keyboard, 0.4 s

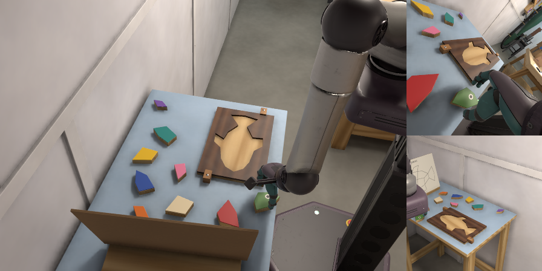R 189 859 633, 0 100 0, -15 0 99, 66, tips 15 6 125, 24 87 125, 6 87 125, -10 40 66, -21 39 59. Base. Camera 909, 1 71 71, 100 -1 0

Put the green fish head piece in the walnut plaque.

> f21 x19 thumb 0 13 0 index 0 -13 0 middle 0 -12 0
